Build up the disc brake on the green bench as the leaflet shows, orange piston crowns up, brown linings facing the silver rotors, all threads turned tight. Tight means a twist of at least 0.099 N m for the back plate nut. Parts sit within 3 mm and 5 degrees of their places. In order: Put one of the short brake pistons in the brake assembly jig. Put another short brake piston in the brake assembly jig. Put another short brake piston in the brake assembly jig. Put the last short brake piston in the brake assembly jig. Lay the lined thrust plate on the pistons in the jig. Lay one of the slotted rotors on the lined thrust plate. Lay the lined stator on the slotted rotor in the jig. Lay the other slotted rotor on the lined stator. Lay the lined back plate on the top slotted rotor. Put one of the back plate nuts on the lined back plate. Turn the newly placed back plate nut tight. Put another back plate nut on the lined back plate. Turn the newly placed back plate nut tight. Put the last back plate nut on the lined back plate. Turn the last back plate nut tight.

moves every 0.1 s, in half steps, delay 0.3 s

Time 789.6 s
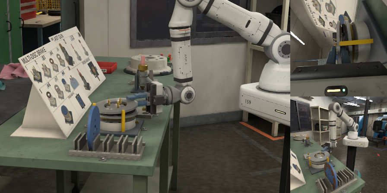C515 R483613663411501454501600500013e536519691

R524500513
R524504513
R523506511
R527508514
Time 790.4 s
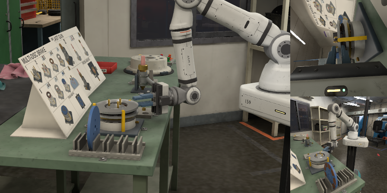C515 R489614666411501455501600500013e535521693

R490462476519484506517
R479460452534468515500
R471464432547454519500
R463472416561442524500
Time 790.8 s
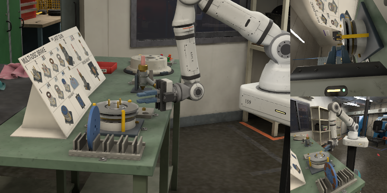C515 R492610667413501452500600504013e537517695

R459476408570434526500
R458480405573430526500
R457482408574430528500
R457484412574432528500
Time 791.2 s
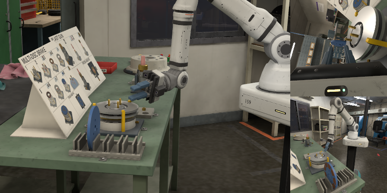C515 R485603652432512428479592534030e544507695

R454482416574432528500
R454482420573434526500
R453482423571434527500
R454484425571436527500
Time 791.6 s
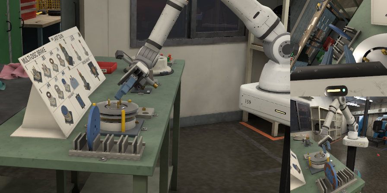C515 R477600633466544417441559555030e550499688

R454484429569436526500
R457488439561444524500
R465496451549456518500
R477504467533472513500
